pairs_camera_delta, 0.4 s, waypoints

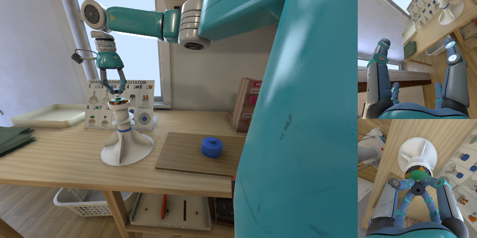R -236 -109 449, -1 90 44, 31 -41 86, 22, tips 0 -16 122, 18 0 123, 0 19 123, -17 0 122. L -396 -21 -160, -29 8 95, 96 3 29, 126, tips 0 73 123, 73 0 123, 0 -73 123, -73 0 123. Base. Head -57 26. Camera 369, 0 -90 -43

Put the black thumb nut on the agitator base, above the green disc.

R: position x=+0 y=+4 z=+3 grip=-15 thumb thumb_x=+0 thumb_y=+13 thumb_z=-6 index index_x=-19 index_y=+0 index_z=-10 middle middle_x=+0 middle_y=-19 middle_z=-10 ring ring_x=+17 ring_y=+0 ring_z=-9 | L: position x=+0 y=+0 z=+0 | base forward=+0 left=+0 turn_left=+0.0
